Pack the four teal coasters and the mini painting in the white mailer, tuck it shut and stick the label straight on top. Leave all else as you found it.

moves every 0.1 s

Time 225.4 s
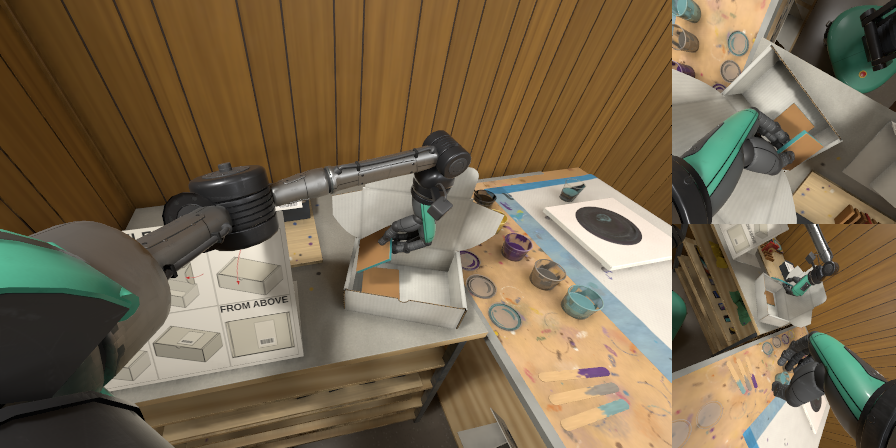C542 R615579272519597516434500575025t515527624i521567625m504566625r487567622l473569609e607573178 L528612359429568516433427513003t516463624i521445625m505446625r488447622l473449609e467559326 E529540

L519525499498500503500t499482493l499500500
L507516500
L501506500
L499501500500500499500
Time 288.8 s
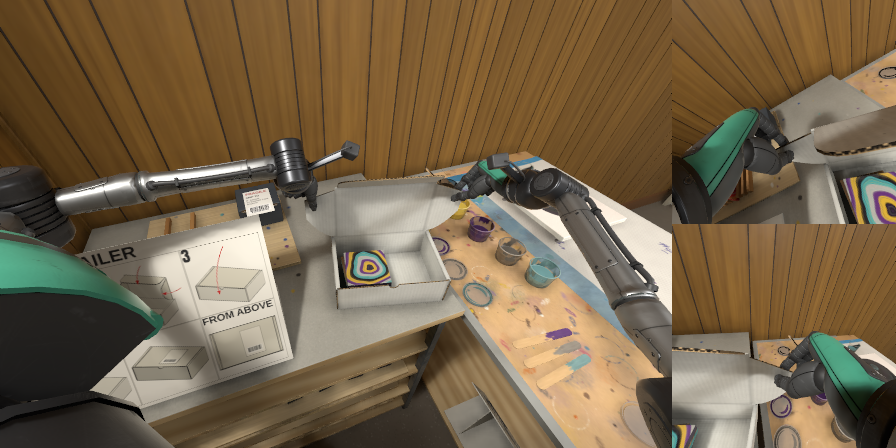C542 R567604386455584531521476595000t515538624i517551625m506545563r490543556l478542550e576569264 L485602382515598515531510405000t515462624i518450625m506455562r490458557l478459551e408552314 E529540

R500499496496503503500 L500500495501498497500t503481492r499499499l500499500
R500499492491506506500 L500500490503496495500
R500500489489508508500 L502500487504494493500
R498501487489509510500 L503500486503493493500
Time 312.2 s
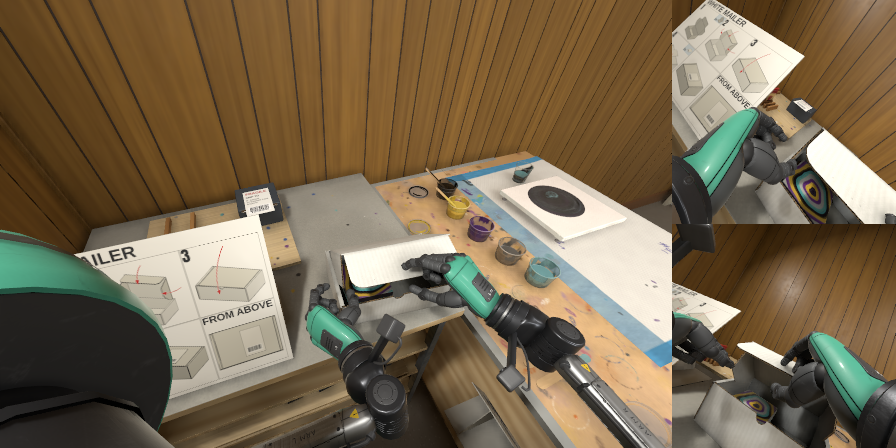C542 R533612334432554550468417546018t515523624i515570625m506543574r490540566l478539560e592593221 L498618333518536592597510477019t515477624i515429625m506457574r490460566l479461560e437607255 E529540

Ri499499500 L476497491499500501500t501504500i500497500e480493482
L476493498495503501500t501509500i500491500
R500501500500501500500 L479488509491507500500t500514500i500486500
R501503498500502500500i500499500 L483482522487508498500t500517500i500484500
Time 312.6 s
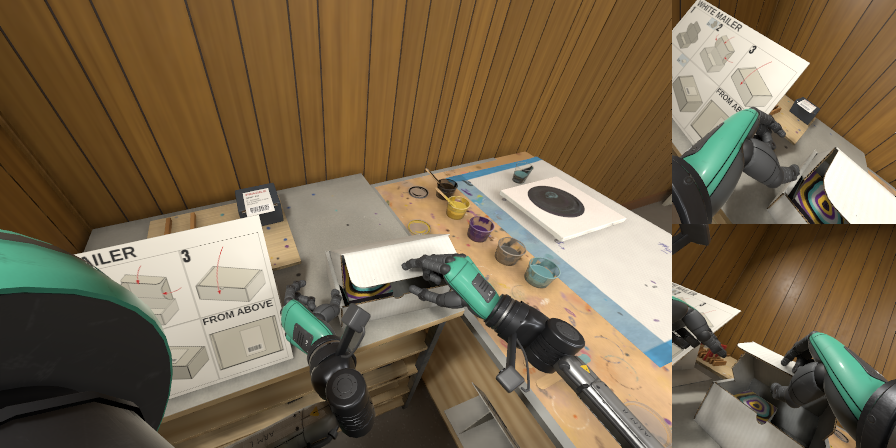C542 R533612334433554551468417546018t515523624i515571626m506543574r490540566l478539560e592593221 L489615334524544587595508470036t515488624i515417625m506457574r490460566l479461560e427604250 E529540

R502506495500502500500 L487477533484508497500t500513500i500488500
R503509494500502500500 L492474539483507498500t500508500
R503510494500502500500 L497474541483507498500e511506530
R503511494i500497499 L503482536484510499500
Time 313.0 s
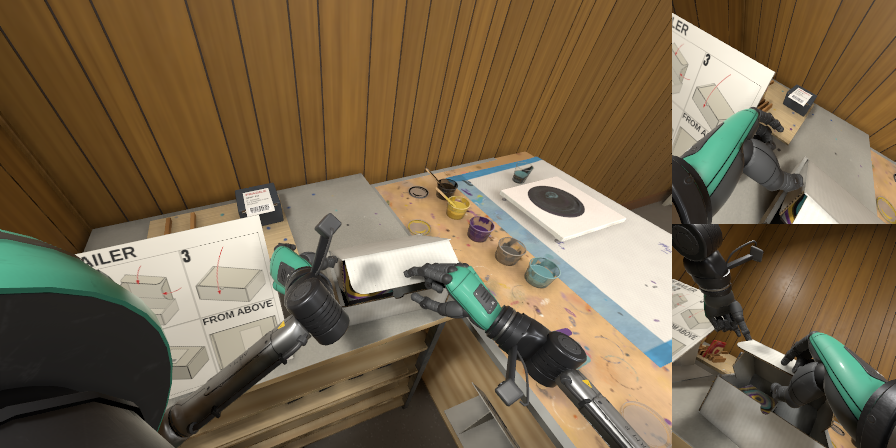C542 R534616332434554553469417547019t515523624i515572626m506543574r490540566l478539560e591595218 L487605350534562571591496460051t515499624i515408625m506457574r490460566l479461560e427604258 E529540

R502511495 L509491530486512499500
R501511495 L513498524487514500500
R501510496 L515502520488515500500
R500506498i501497500e495504497 L516504518488516500500
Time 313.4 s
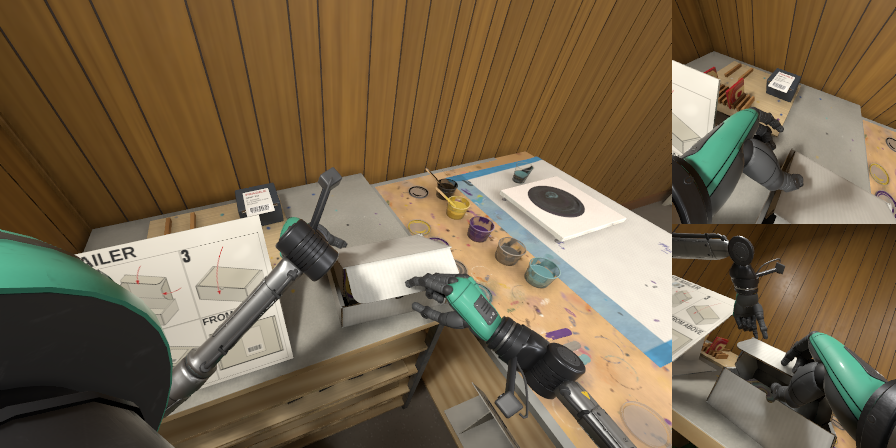C542 R535620330434554553469417546018t515523624i515571625m506543574r490540566l478539560e590596216 L493605359547573549581486443051t515499624i515408625m506457574r490460566l479461560e432605269 E529540

L516505518488515500500
R500501500 L516506518488515500500e507495527
L517507517488516500500
L517507516489516500500
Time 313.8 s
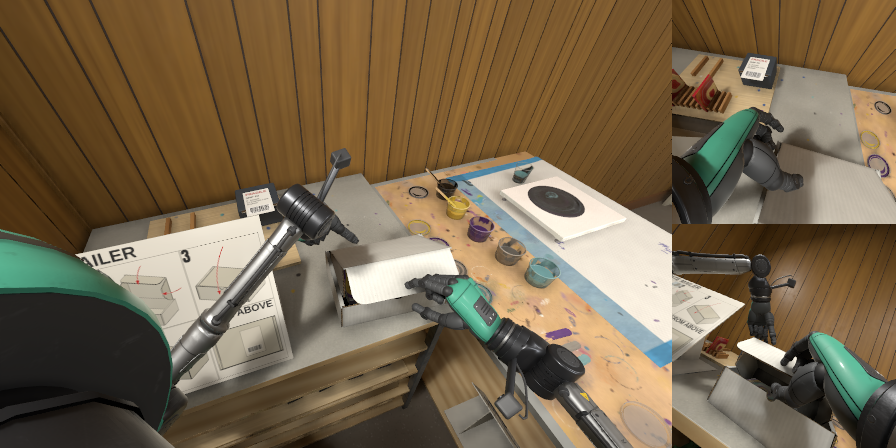C542 R535620330434554553469417546018t515523624i516570626m506543574r490540566l478539560e589597215 L500608365555580524567475430051t515499624i515408625m506457574r490460566l479461560e435603280 E529540

L517507515489516500500
Ri499498499 L517507515488515501500
L517507515488515501500
L517508515488516501500
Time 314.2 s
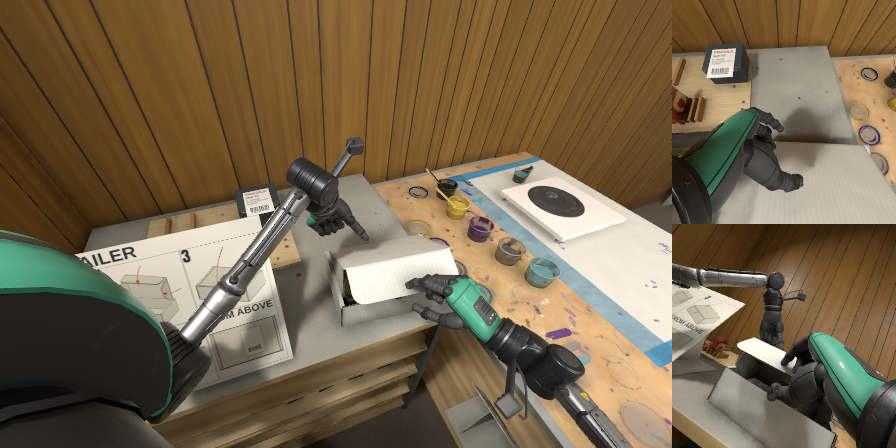C542 R534620330434554553469417546018t515523624i515570625m506543574r490540566l478539560e589597215 L508611370557582498550463422051t515499624i515408625m506457574r490460566l479461560e441600291 E529540

Ri500498500 L517509515489516501500
L516508514489515501500
L516508513488515501500
L515509512488515501500
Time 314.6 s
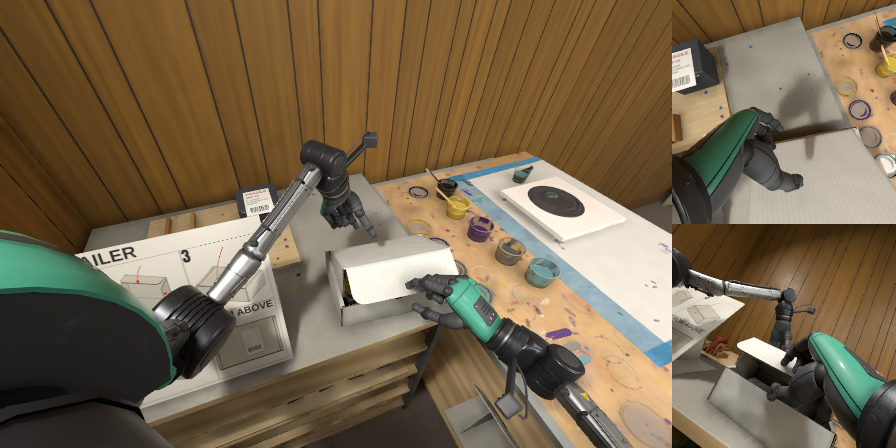C542 R535620330434554553469417547018t515523624i515570625m506543574r490540566l478539560e589597215 L515615375552580471532450420051t515499624i515408625m506457574r490460566l479461560e448594302 E529540

L514510510488514501500
L511511506489513501500
L508511502491511501500
Ri499499500 L504507501495507500500
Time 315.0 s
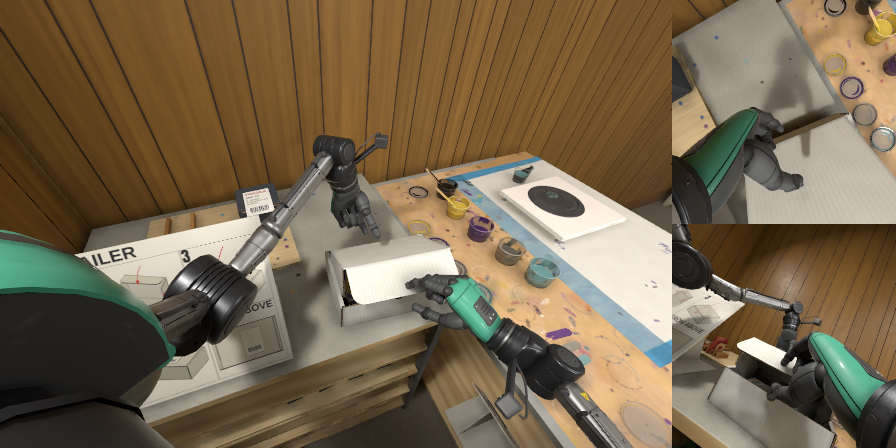C542 R534620329434554553469417547018t515523624i515570625m506543574r490540566l478539560e589597215 L518619376544575450519438424051t515499624i515408625m506457574r490460566l479461560e456587310 E529540

hold
L500500500
Ri500499500
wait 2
L500500501
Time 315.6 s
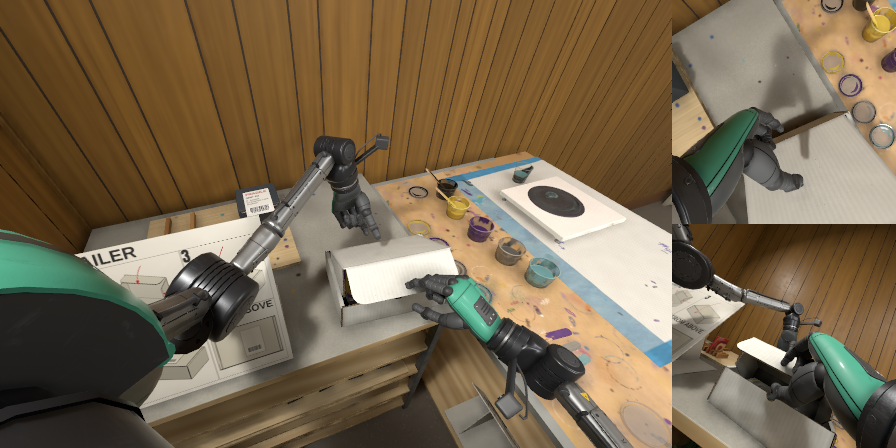C542 R535620330434554553469417547018t515523624i515570625m506543574r490540566l478539560e589597215 L519619376544574450518438424051t515499624i515408625m506457574r490460566l479461560e456587310 E529540

L500501501
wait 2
Ri500500499
hold
L500502499499500500500
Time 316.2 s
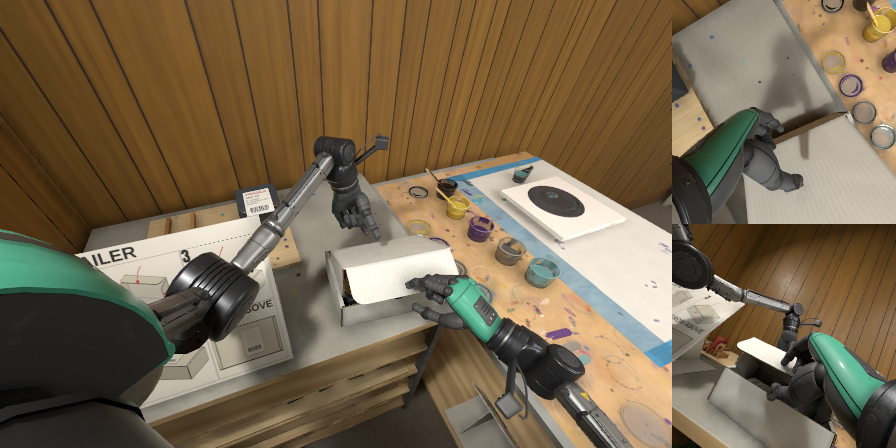C542 R535620330434554553469417547018t515523624i515570625m506543574r490540566l478539560e589597215 L519620376544575450518438424051t515499624i515408625m506457574r490460566l479461560e456587310 E529540

Ri500500501 L501506497497500500500
R500501500 L501510495496501499500
R499502501 L501510494496501499500
R499502501i500499500 L500509494497500499500
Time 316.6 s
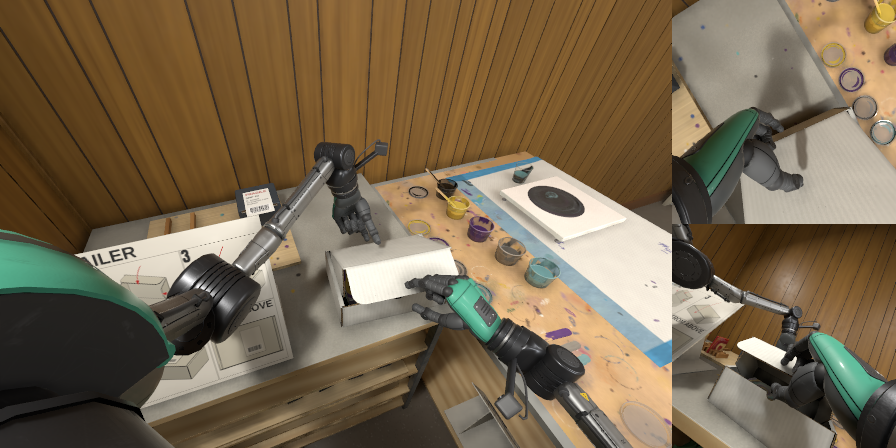C542 R534621330434554553469417547018t515523624i515571626m506543574r490540566l478539560e588597216 L519623374544572446516434426051t515499624i515408625m506457574r490460566l479461560e457587310 E529540

R499502501 L500505496
R499503502 L500503498
R499505503500501500500i500498499 L500502499
R499506504 L500501499
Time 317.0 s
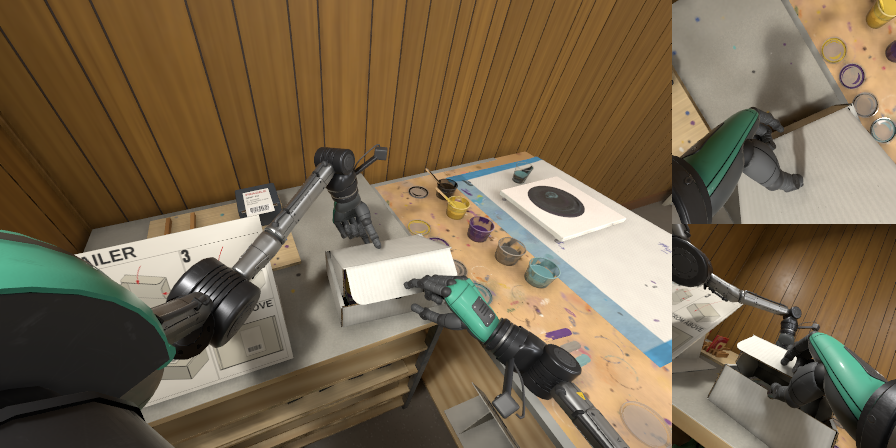C542 R534622330434554553469417546018t515523624i515571626m506543574r490540566l478539560e588597216 L519625373545571445516433427051t515499624i515408625m506457574r490460566l479461560e457588309 E529540

R499508505500500501500 L500500499501500501500
R499509506501500501500i499498500 L500500499
R499508507 L500501499501500500500
R498507507500501500500 L500500500501500500500
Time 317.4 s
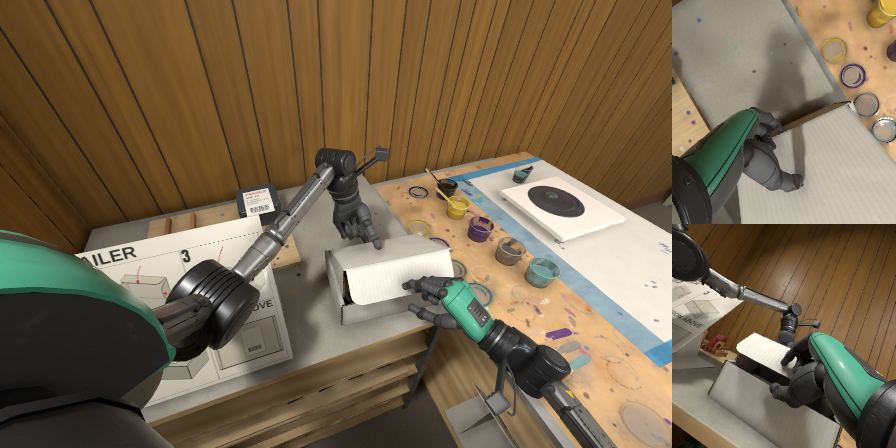C542 R534625332434552554470416546018t515523624i515570625m506543574r490540566l478539560e585599219 L519625373544572446517434426052t515499624i515408625m506457574r490460566l479461560e456589309 E529540

R498506508 L500500500
R498505509499501499500 L501500500501500500500
R498504509498500498500 L501500499
R498503508497500498500 L500500499501501500500
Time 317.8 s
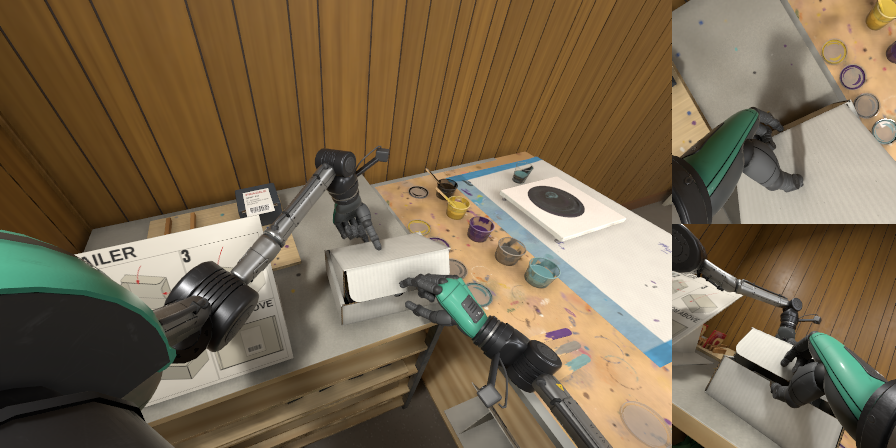C542 R533627335435554554470417546017t515523624i515569625m506543574r490540566l478539560e583599222 L519625373544573447517436425052t515499624i515407625m506457574r490460566l479461560e456589308 E529540

R499501507497500498500i500501500
R499501505497500498500 Li500502501
L501501500500500500500
R500500501i499502501
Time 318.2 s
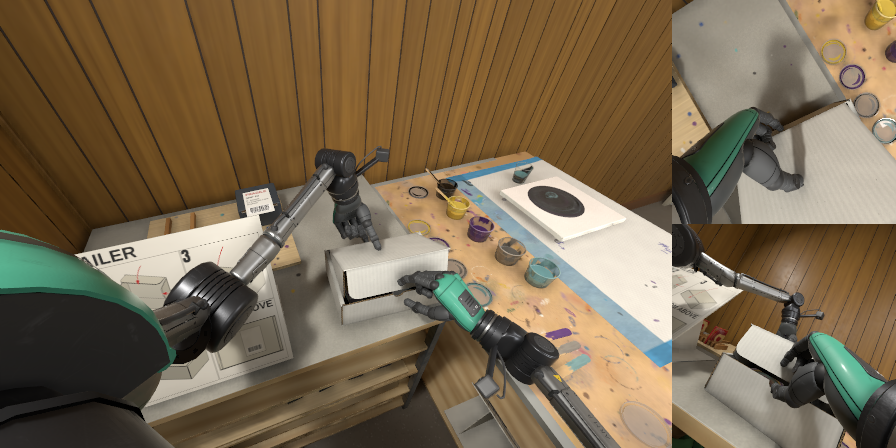C542 R533628337436557552468419549017t515523624i516568625m506543574r490540566l478539560e584597224 L519625373544573448517436425053t515499624i515407626m506457574r490460566l479461560e456589308 E529540

Ri499503501
Li500502500
R499500503 Lt500499501
R498500507i499504500 Li500503500
R497500508499501500500 L500501499501500500500t500498500
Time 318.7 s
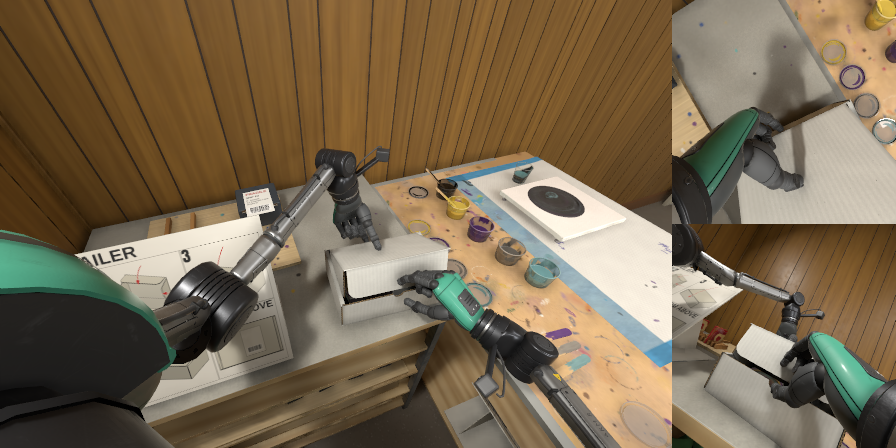C542 R533628338436557552468419549017t515523624i515568625m506543574r490540566l478539560e584597225 L519625373544573448517436425052t515499625i515407625m506457574r490460566l479461560e456589308 E529540

R498501505498501499500 L501501498503500501500t500499500
R500503501497500498500i498506501 L501501497504500501500t500493501i500507501m500500499r500500499l500500499
R501504498497500498500i498507501 L501502496506500502500m500500497r500500498l500500498
R501505498497500498500 L501503496507500502500t500493501i501508501r500500497l500500497
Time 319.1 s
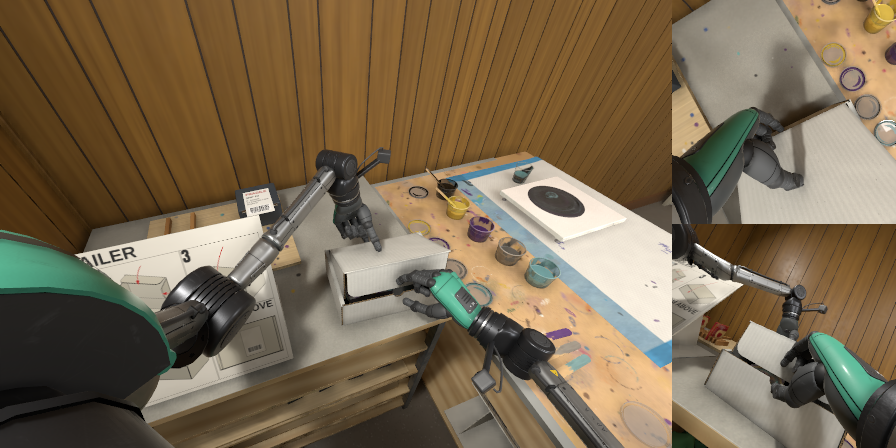C542 R533629338437560550466422552017t515523624i515568625m506543574r490540566l478539560e585597225 L519625372543576452517440422051t515499625i515408626m506457573r490460565l479461559e455590307 E529540

R500506498i499507501 L501503496506500501500t500493500m500500497r500500497
R500506498 L501503496506500501500m500500497r500499498l500499498
R500506498499500500500 L502503496506500502500
R500505498i499506501 L502503497505500502500
